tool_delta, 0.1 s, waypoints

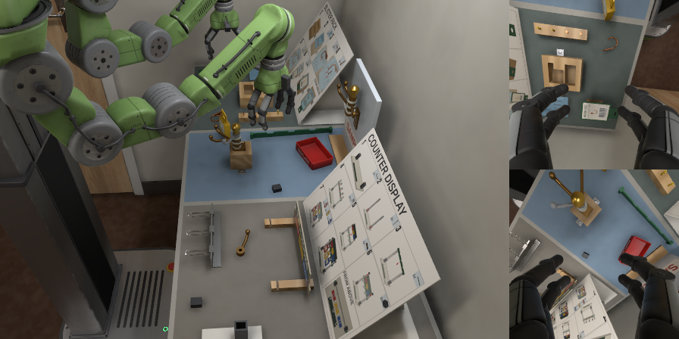R 47 662 912, 1 100 0, 68 -1 73, 84, tips 18 -53 147, 18 46 147, -18 46 147, -18 -46 147. L -97 684 1303, 0 100 1, -99 0 -15, 83, tips 18 53 147, 18 -46 146, -18 -46 146, -18 46 146. Base. Camera 887, 0 69 73, 100 0 0

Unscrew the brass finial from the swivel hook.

R547482509501501528483t500509500i500489500m500489500r500511500 L516487502500501557481t500491499i500513487m500513487r500487487 B500500500
